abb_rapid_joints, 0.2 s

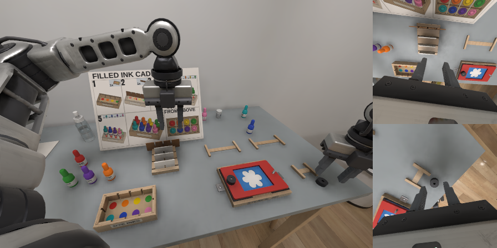R joints 111 33 -125 79 -68 72 -141, 526 -216 49, 0 0 -100, -3 -100 0, 42. L joints 113 58 -93 116 109 -100 -89, 369 230 172, 0 0 -100, 52 -85 -1, 40. Torso joints 326. Base. Head 29 35. Camera 117 42 396, 72 39 -58, 48 -88 0
T_ROB_R: MoveAbsJ [110.8,32.9,-124.7,79.5,-67.6,71.7,-140.9], vmax, fine, tool0;
T_ROB_R: g_MoveTo 41.8;
T_ROB_L: MoveAbsJ [113.2,58.0,-92.9,116.5,108.6,-99.7,-89.0], vmax, fine, tool0;
T_ROB_L: g_MoveTo 39.6;
Set_torso [325.9];
Set_base [0.0,0.0,0.0];
Set_head [28.7,35.4];

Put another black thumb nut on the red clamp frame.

T_ROB_R: MoveAbsJ [109.8,32.8,-124.8,79.7,-68.3,70.6,-140.4], vmax, fine, tool0;
T_ROB_L: MoveAbsJ [113.1,58.0,-92.9,116.5,108.6,-99.7,-89.1], vmax, fine, tool0;
